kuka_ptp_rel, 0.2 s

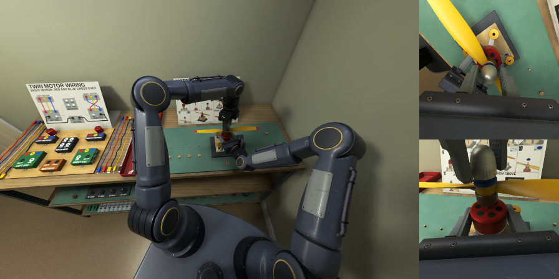R joints -10 62 16 110 -9 -52 -31, 545 115 115, 75 61 -26, 63 -77 0, 57. L joints 2 44 31 76 -41 78 112, 544 115 194, 0 0 -100, 97 -24 0, 37. Torso joints 569. Base. Head 20 52. Camera 45 27 716, 58 21 -79, 35 -94 0

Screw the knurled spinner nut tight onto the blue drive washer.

R: PTP_REL {A1 -0.04, A2 -0.18, A3 0.04, A4 0.05, A5 0.11, A6 0.12, A7 -0.01}
R: GRIP(47.4)
L: PTP_REL {A1 -2.24, A2 -1.16, A3 -4.27, A4 0.19, A5 3.18, A6 -1.43, A7 24.09}
SET_torso({t1 -1.2})
